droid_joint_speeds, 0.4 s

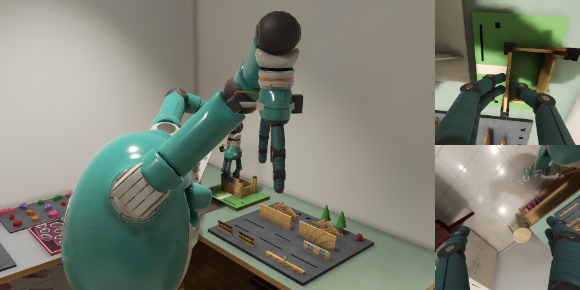R joints 143 16 84 86 49 115 3, 307 -437 525, 0 0 -100, 0 100 0, 126, tips 0 -75 146, 12 74 147, -12 74 147. L joints 92 112 -116 83 -64 63 19, 281 661 94, -4 -3 -100, 76 65 -5, 3, tips 0 10 146, 12 -10 147, -12 -11 146. Torso joints 472. Base. Camera 200 -1184 789, 1 96 -28, 100 -1 0

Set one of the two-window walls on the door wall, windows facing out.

[0.00, 0.00, 0.00, 0.00, 0.00, 0.00, 0.00, 0.00, 0.000, 0.000, 0.000, 0.000, 0.000, 0.000, 0.000, 0.000, 0.000, 0.00, 0.00, 0.00, 0.00, 0.00, 0.00, 0.00, 0.81, 0.000, 0.031, 0.001, 0.000, -0.028, 0.000, 0.000, -0.028, 0.000, 0.000, 0.000, 0.000, 0.000]
